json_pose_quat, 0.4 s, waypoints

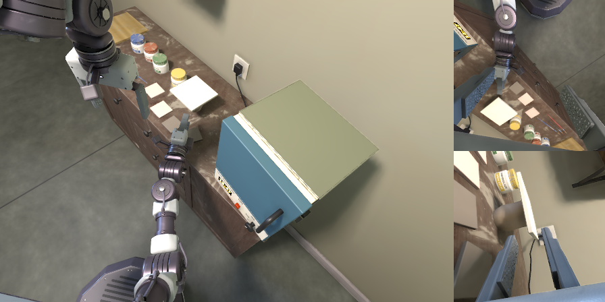R 725 -113 91, 100 7 0, 0 0 100, 36. L 513 -29 362, 0 0 -100, 0 100 0, 104. Camera 199 -294 798, 51 1 -86, 19 -98 11
{"right": {"position": [0.725, -0.113, 0.091], "rotation": [0.481, 0.485, 0.516, 0.516], "gripper": 0.036}, "left": {"position": [0.513, -0.029, 0.362], "rotation": [0.001, 0.000, -1.000, -0.001], "gripper": 0.104}}

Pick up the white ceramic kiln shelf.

{"right": {"position": [0.786, -0.108, 0.089], "rotation": [0.481, 0.483, 0.518, 0.517]}, "left": {"position": [0.514, -0.029, 0.361]}}
